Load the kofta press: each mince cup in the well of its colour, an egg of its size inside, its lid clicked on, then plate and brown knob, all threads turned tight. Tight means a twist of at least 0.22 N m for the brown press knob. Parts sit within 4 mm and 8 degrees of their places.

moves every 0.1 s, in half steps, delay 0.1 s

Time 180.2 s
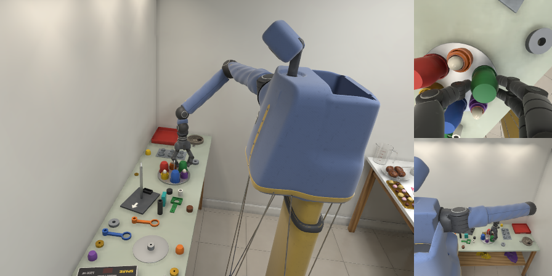C527 R480787695505599488594500535047t500466675i515535677m485536677e548629744

R504500498
R504502498501500502500
hold
hold
R503496496500500500500
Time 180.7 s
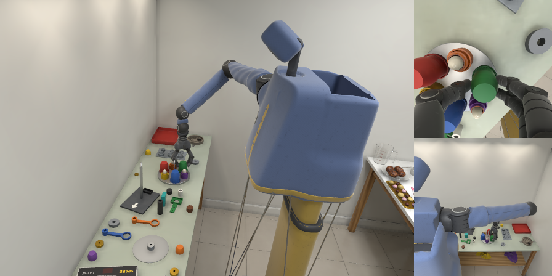C527 R480787695505599488593500536047t500466675i515535677m485536678e549629744

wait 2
R502496499
Rt500522494i500482496m500481496
Rt500510498i500492499m500491499
Rt500499500i500501500m500501500
Rt500499500i500502500m500502500
Rt500498500i500503500m500503500
Rt500497500i500504500m500503500
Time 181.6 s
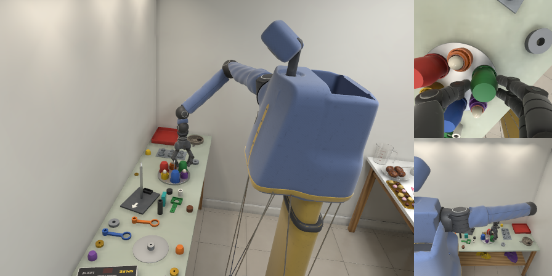C527 R480786695505599488593500536052t500463676i515537678m485538678e550629744

Rt500495500i500504500m500504500
Rt500495500m500502500
hold
hold
hold
R504484498
